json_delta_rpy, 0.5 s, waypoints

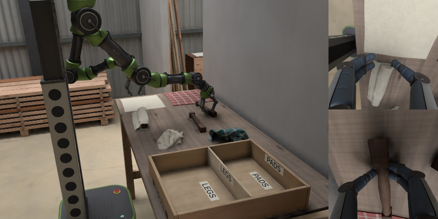R 746 -100 22, 12 1 -99, -99 -7 -12, 24, tips 0 -23 145, 12 18 147, -12 19 147. L 336 142 116, 0 0 -100, 100 1 0, 36, tips 0 27 145, 12 -26 147, -12 -26 147. Base. Camera 56 -1708 685, 23 91 -35, 96 -26 -4

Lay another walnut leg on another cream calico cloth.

{"right": {"position": {"x": -22.0, "y": 5.3, "z": 45.5}, "rotation": {"roll": 0.1, "pitch": -0.8, "yaw": 0.3}, "grip": 0.08, "thumb": {"thumb_x": 0.0, "thumb_y": 15.1, "thumb_z": -5.3}, "index": {"index_x": 0.0, "index_y": -12.8, "index_z": -4.0}, "middle": {"middle_x": 0.0, "middle_y": -12.9, "middle_z": -4.1}}, "left": {"position": {"x": 0.2, "y": 0.1, "z": -0.1}, "rotation": {"roll": 0.2, "pitch": -0.5, "yaw": -0.5}, "thumb": {"thumb_x": 0.0, "thumb_y": 0.1, "thumb_z": 0.0}, "index": {"index_x": 0.0, "index_y": -0.1, "index_z": -0.1}, "middle": {"middle_x": 0.0, "middle_y": -0.1, "middle_z": -0.1}}, "base": {"forward": -0.2, "left": -0.3, "turn_left": 0.0}}
